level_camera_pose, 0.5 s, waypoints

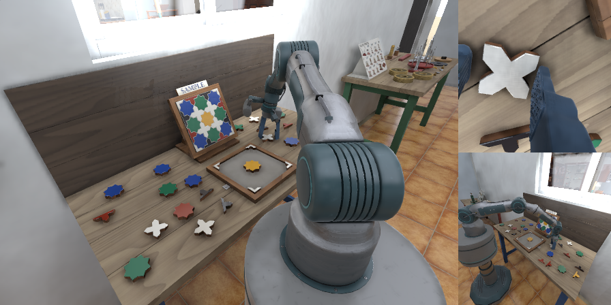R 135 587 1030, -18 98 1, -98 -18 5, 62. Base. Camera 611, -2 55 83, 100 4 0
R534647508482598501402482505062 B500500500

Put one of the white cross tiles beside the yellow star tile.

R534647508482598501402482505040
